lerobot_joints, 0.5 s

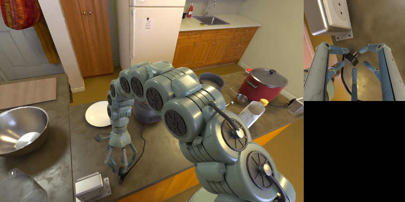R joints 45 21 1 19 14 20 73, 367 -240 48, -6 39 -92, -64 -72 -26, 54, tips 0 -33 192, 31 -10 191, 20 27 191, -20 27 192, -31 -10 192. Torso joints 311. Camera 271 28 755, -2 -71 -70, -99 -7 10
{"j1.pos": 45.4, "j2.pos": 21.4, "j3.pos": 1.0, "j4.pos": 18.7, "j5.pos": 13.6, "j6.pos": 20.3, "j7.pos": 73.2, "grip.pos": 30, "thumb_x.pos": 0.0, "thumb_y.pos": -33.4, "thumb_z.pos": 191.5, "index_x.pos": 31.1, "index_y.pos": -10.1, "index_z.pos": 191.4, "middle_x.pos": 19.5, "middle_y.pos": 26.9, "middle_z.pos": 191.3, "ring_x.pos": -19.5, "ring_y.pos": 26.9, "ring_z.pos": 192.0, "little_x.pos": -31.5, "little_y.pos": -10.2, "little_z.pos": 191.6, "t1.pos": 310.6}

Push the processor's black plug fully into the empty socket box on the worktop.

{"j1.pos": 45.7, "j2.pos": 22.2, "j3.pos": 0.3, "j4.pos": 17.7, "j5.pos": 13.2, "j6.pos": 21.6, "j7.pos": 77.5, "grip.pos": 30, "thumb_x.pos": 0.0, "thumb_y.pos": -33.5, "thumb_z.pos": 191.5, "index_x.pos": 31.3, "index_y.pos": -9.9, "index_z.pos": 191.3, "middle_x.pos": 19.7, "middle_y.pos": 26.9, "middle_z.pos": 191.3, "ring_x.pos": -19.5, "ring_y.pos": 26.8, "ring_z.pos": 192.0, "little_x.pos": -31.8, "little_y.pos": -10.0, "little_z.pos": 191.7, "t1.pos": 310.6}
